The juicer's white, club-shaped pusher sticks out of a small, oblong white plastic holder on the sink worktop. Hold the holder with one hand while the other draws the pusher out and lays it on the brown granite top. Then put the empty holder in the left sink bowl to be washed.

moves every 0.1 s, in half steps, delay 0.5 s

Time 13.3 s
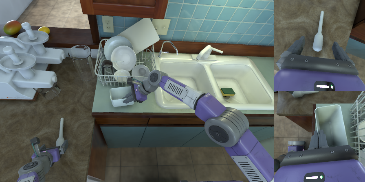C555 R497662345438579495481491598006e579598290 L413690293485578561597500524093e462592217

hold
R502500500
hold
hold
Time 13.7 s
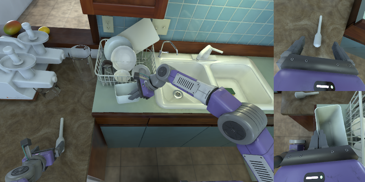C555 R503656345438579495481492598006e583592289 L414678289485578561597500524093e465585214

R513500501500502500500
R529498504500506500500
R559494508500510500500
R584490509500514500500
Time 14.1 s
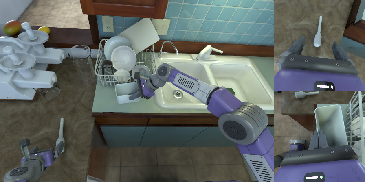C555 R503656345438579495481491598006e583592289 L414678289485578561597500524093e465585214

R601488512500518500500
R604490511500518500500e560442485
R604490511500518500500
R604490511500518500500
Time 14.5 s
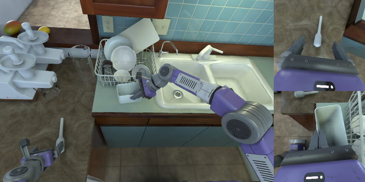C555 R507655345438579497484491598006e587586289 L414678289485578561597500524093e465585214

R605490513500520498500
R605494515500520498500
R602500520500518500500
R602506528500518500500
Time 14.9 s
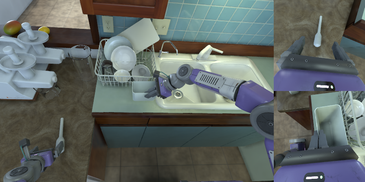C555 R526653348438578504495491599006e598576287 L414678289485578561597500524093e465585214

R597516535500522500500
R593528542500524500500
R584540552500530500500
R578548559500534498500
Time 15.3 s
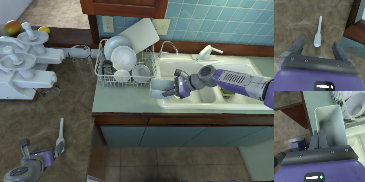C555 R548651350439579513509491599006e611568283 L414678289485578561597500524093e465585214

R566556564500536500500
R559562567502536500500
R553566569502536500500
R549568569500538500500
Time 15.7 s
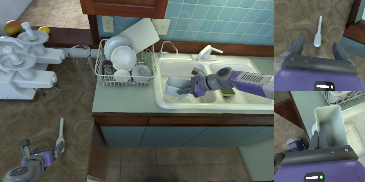C555 R572656359442578523527491596006e622569285 L414678289485578561597500524093e465585214

R548570572500538500500
R548570572502538500500
R547568570502536500500
R547568568500536500500
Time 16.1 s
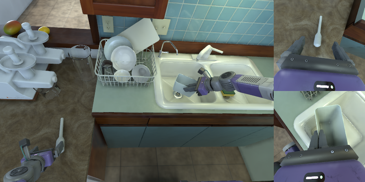C555 R585668373451579538551491585006e624578293 L414678289485578561597500524093e465585214

R544568566500538500500
R542568563502538500500
R534566554502530500500
R527564541502522500500
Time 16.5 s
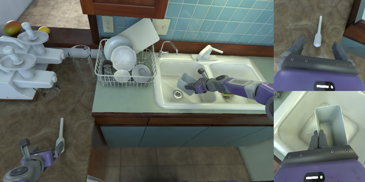C555 R594681386461579548570491570006e623589299 L414678289485578561597500524093e465585214

R516558527502514500500
R508548517
R500534508
R498520502
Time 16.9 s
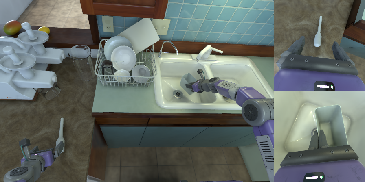C555 R605698402477579557588491547006e616613306 L414678289485578561597500524093e465585214

R500508502
hold
hold
R498502500500500500521
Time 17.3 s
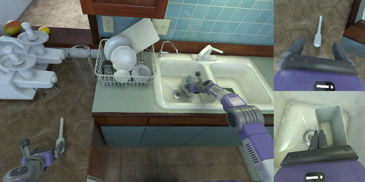C555 R608710407482578560592491539006e616628307 L414678289485578561597500524093e465585214

hold
hold
hold
R500500500
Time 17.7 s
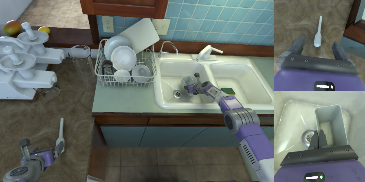C555 R608711407482578560592491539006e616629307 L414678289485578561597500524093e465585214

hold
R502496500
R501490496
R502480491
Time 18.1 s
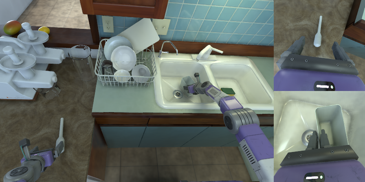C555 R608712407482578559592491539027e616630307 L414678289485578561597500524093e465585214

R507462482
R508444472500500500540
R509428465500500500540
R510418459498500500540
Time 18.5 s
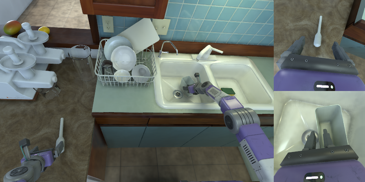C555 R608711407482578560592491539027e616628307 L414678289485578561597500524093e465585214

R511410457498500500540
R511406457500500500540
R513404456500500500540
R515402456498500500535
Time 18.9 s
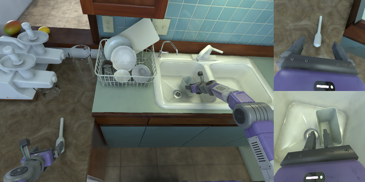C555 R610702403482578560592491539027e617616306 L414678289485578561597500524093e465585214

R514404458
R513412463
R510434471
R508458482
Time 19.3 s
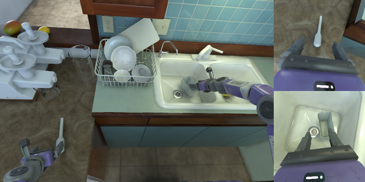C555 R613680392482578560592491539067e622587298 L414678289485578561597500524093e465585214

R505480493
hold
hold
hold
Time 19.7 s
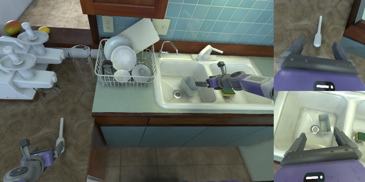C555 R615662384482578560592491539094e621572288 L414678289485578561597500524093e465585214

hold
hold
hold
hold
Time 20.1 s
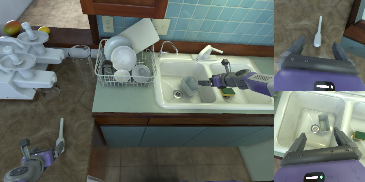C555 R615659383482578559592491539094e621571287 L414678289485578561597500524093e465585214

hold
hold
hold
hold
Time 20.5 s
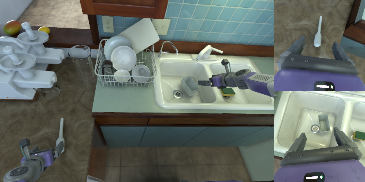C555 R616659384482578559592491539094e621571287 L414678289485578561597500524093e465585214

hold
hold
hold
hold
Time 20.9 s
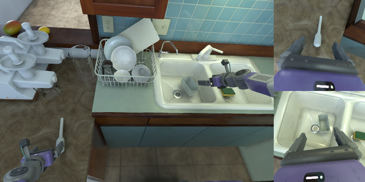C555 R616659384482578559592491539094e621571287 L414678289485578561597500524093e465585214

done
